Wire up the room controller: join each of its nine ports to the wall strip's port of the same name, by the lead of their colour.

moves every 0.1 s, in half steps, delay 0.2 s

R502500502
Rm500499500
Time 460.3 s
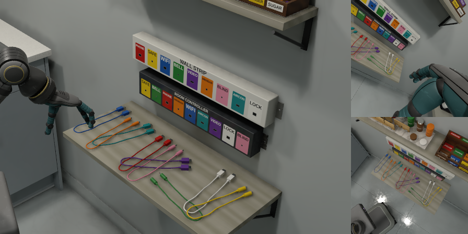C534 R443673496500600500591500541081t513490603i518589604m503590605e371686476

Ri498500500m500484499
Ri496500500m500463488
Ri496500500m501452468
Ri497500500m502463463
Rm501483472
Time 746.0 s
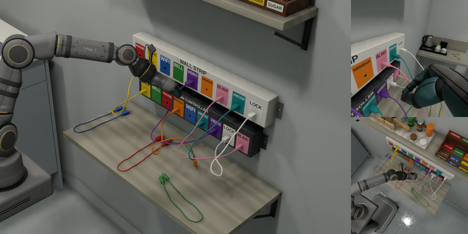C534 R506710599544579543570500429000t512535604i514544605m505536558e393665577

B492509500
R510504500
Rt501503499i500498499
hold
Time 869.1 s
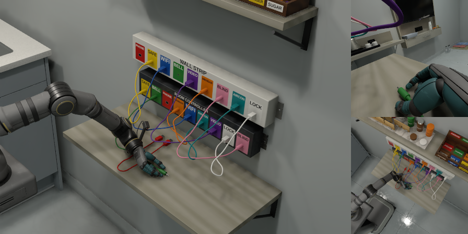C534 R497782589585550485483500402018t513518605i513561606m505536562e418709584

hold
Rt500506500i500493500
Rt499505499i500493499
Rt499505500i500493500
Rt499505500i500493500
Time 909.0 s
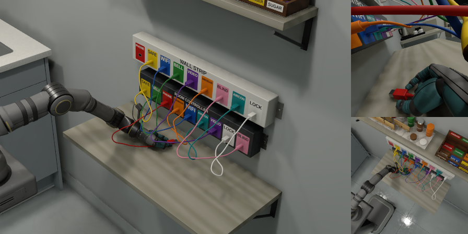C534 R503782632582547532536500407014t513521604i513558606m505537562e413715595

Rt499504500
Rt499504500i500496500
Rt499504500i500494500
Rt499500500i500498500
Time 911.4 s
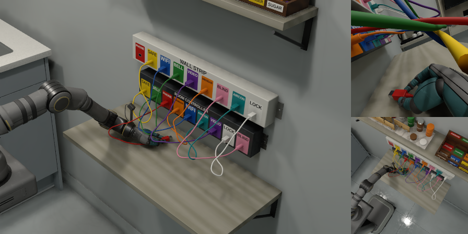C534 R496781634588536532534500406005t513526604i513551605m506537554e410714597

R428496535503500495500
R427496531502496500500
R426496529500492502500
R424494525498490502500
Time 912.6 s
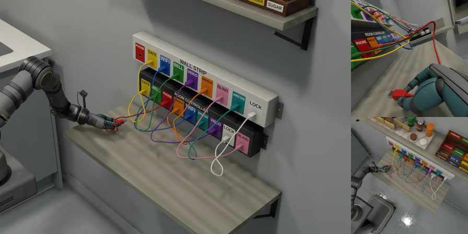C534 R452773650578539549553500415005t513526604i513551605m506537554e396697603

R464398506493478508500t502513496i502488496
R482390502495484507500t501508498i501492498
R494388501495488505500t500505499i500495499
R506388501497492505500
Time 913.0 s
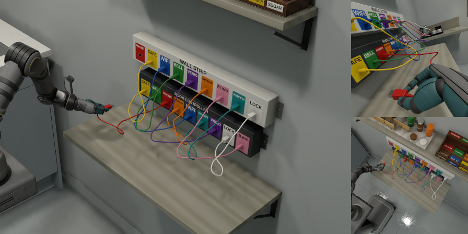C534 R442758652567546558565500424005t514527604i513550605m506538553e390681596

R515388501497494503500i501494498m500500501
R528390506498496502500
R538396514498496500500
R551406526
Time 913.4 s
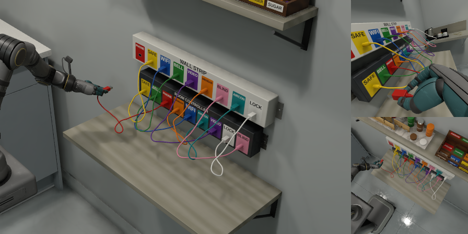C534 R443738653563549560569500428005t513526604i513551605m506538553e383669584

R561416536
R569432544
R572450547500500500500t501508498i501493498
R565466543t501509497i501491497
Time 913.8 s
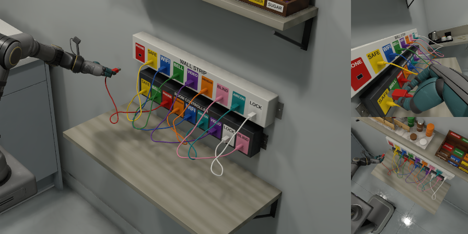C534 R451722658562550561570500429006t513526604i513551605m506538554e382666580

R551478536t501510497i501490497m500500499
R531488522t501512497i502488496
Rt501510497i502490496
Rt501505499i501494498
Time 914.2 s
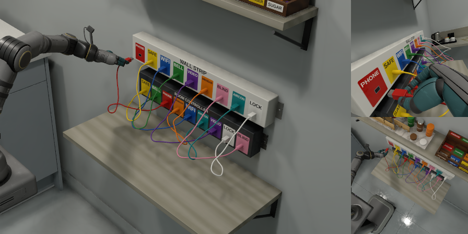C534 R462716665562550560570500429005t513527604i513551605m506538553e387671584

hold
Rm500500501
hold
hold
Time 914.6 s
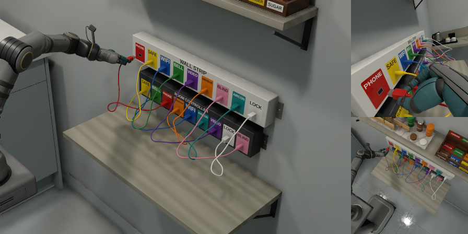C534 R463715666562550561570500429005t514526604i513551605m506538553e388672585

R507498505499500504500
R515498511499500506500
R522498518498500509500
R522498518
R520498514499500504500
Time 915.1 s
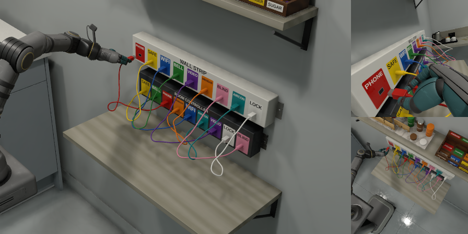C534 R464715667561551560570500429005t514526604i513551605m506538554e389673586

R515498511
R513498511
R513500511
R510500508
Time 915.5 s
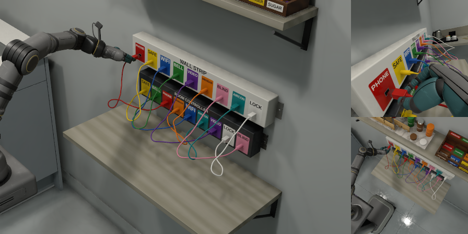C534 R467715670560553560570502429005t514526604i513551605m506538554e391676588

hold
Rt501507498i501493498
Rt501509497i501491497
Rt502510497i502490497m500500499
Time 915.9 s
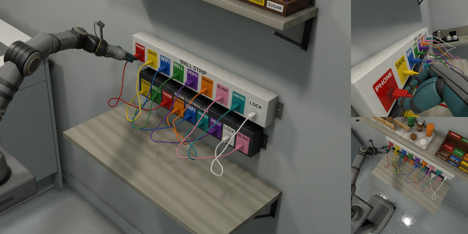C534 R468715671560553560570502428005t513526604i513551605m506538554e392677590

R503502503502500500500t502511496i502488496
R505502505510500490500i502487496
R506506507520500477500t502511497i502488496
R505508505528500469500t502510497i502489496e498502502
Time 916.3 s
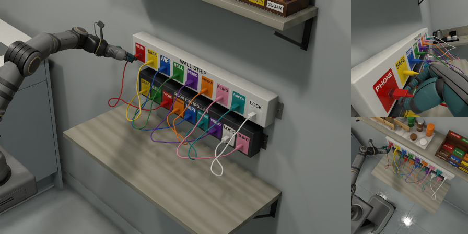C534 R468715671560553560570502428004t513527604i513551605m506538553e392677590

R505508505531500466500
R505508503531498466500
R505506503529498467500i502490497
R502506502520498477500t501509498i502489497
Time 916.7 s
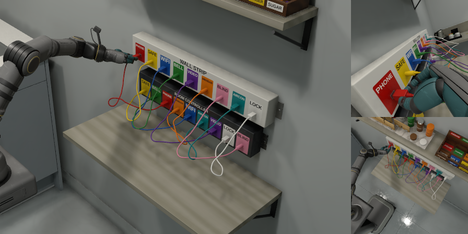C534 R469715672567534566570501428004t513527604i513550605m506537553e391677590

R502502502511500487500
R502500502
hold
Rt501510497i501488496
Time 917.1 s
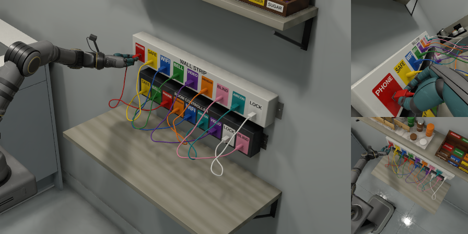C534 R469716672570515570571500429005t513527604i514551605m506538553e391679592

hold
hold
hold
R506500507
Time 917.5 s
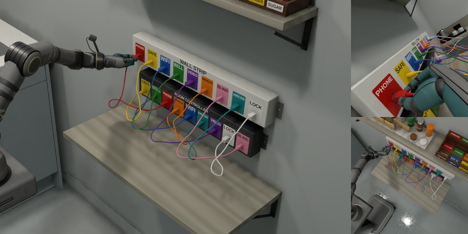C534 R469716672570514570570500429004t512527604i513551605m506537553e391679592

R508500510t502519493i504480491m500500501
R509500514t504530486i506470484
R513500520t505533482i507466479
R515500521t505533482
R515502523
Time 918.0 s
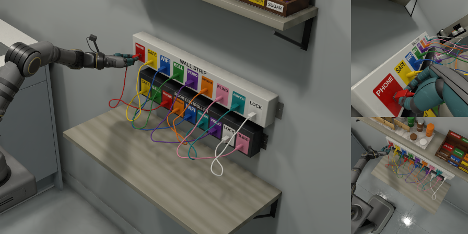C534 R469716672571514569570500429003t512528604i513550605m506537553e392680593

R515502523i507466479
Ri507465479m500501500
hold
hold
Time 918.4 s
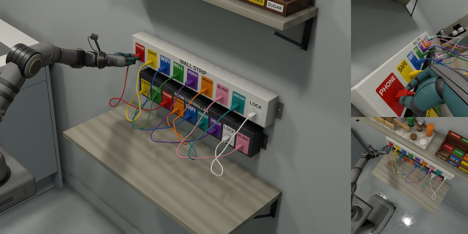C534 R470715674571514569570500428002t512529603i513551605m506537553e392681594

R503504503t505529485i507468482m500499501
R497502495t503515494i503482492m500500503
R496502493t501497500i500500499m500497506
R497502495500500500500t501491501i500507500m499499505
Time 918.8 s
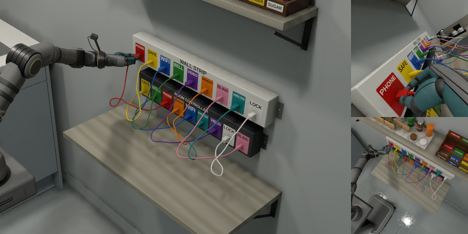C534 R470715674571514569570500428003t512529603i513551605m506538553e392681594

Rt501490501i500508500m499500504
Rt500492501i500508500m499500504
Rt500497500i500503500m500500504
R502498498m500501505
